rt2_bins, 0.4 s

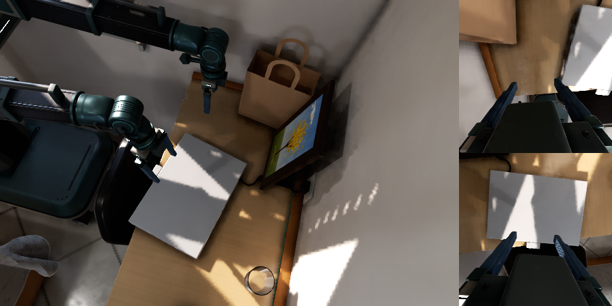R 731 -89 149, 28 -6 -96, -21 -98 0, 80. L 794 171 139, 0 0 -100, 0 -100 0, 80. Camera 918 -363 993, -2 40 -92, 96 25 9

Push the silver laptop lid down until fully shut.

0 128 128 127 128 129 128 0 129 127 128 128 128 128 0
